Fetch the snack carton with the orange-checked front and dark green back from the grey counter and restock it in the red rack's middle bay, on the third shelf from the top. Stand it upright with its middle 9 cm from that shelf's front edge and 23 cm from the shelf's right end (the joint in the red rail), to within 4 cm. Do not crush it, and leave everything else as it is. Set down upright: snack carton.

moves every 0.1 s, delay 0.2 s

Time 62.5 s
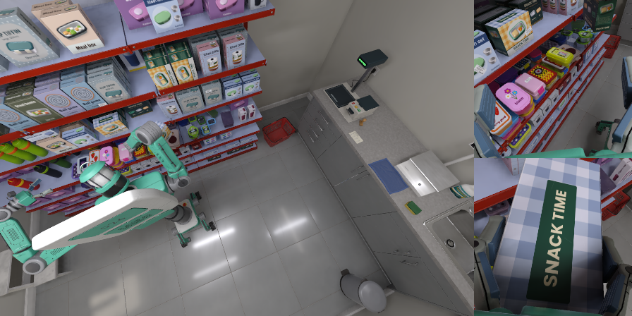C567 R335789424533556576592500460091e383701372 L203758316550525583587487452116e206794212

B499523513
B499517509
B500511506
B500506503
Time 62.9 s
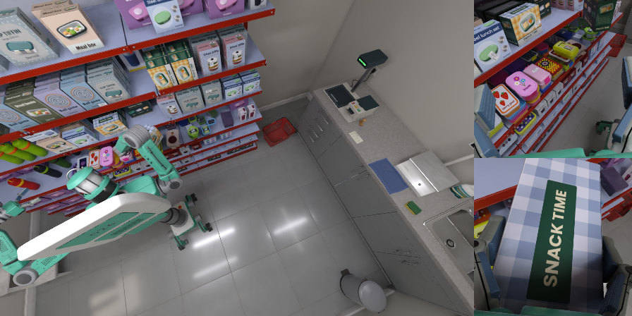C567 R320789417530556578593500464091e368701367 L192758304546525585589487456116e199794199

hold
hold
hold
hold
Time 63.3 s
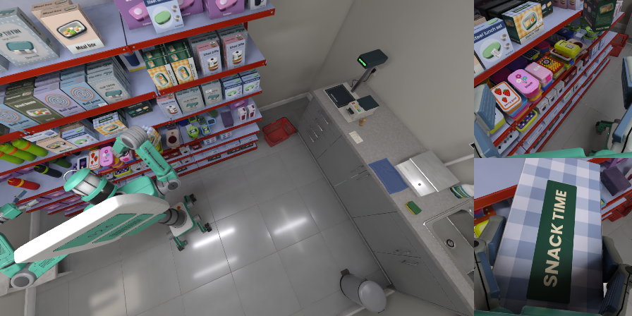C567 R317789417529556578594500465091e365701366 L191758302546525585589487456116e197794196

hold
R499498499
R497498507500502500500
R495498517501505500500
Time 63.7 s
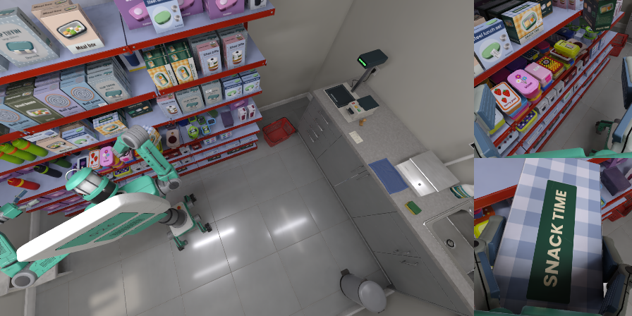C567 R318789417529556578594500465091e364701366 L191758302546525585589487456116e198795196

R492498530501509500500
R489498539501511500500
R487499544501511500500
R487499544501509500500 L503498500
